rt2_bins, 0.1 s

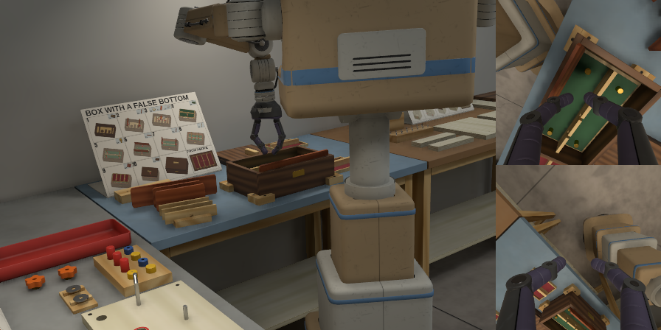R 292 -237 1073, 0 0 -100, -99 16 0, 34, tips 0 -25 146, 0 25 147. L 288 231 956, -4 -3 -100, 44 90 -4, 13, tips 0 16 146, 0 -14 147. Base. Camera -1376 326 1381, 96 -2 -27, -4 -100 -7

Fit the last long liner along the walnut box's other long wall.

0 128 128 128 128 128 128 186 128 128 128 128 128 128 127 142 126 130 128 156 227 128 128 128 128 128 128 128 128 128
